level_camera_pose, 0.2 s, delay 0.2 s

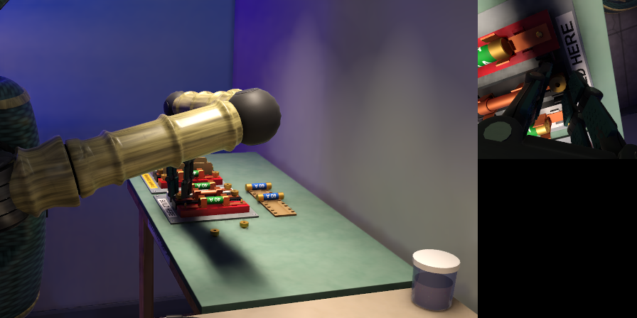R -144 563 1757, 1 100 0, -95 1 31, 26. Base. Camera 621, 1 26 97, 100 -3 0
R464641689501600500405501531026 B500500500

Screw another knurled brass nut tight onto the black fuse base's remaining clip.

R464641689500600499437501578000
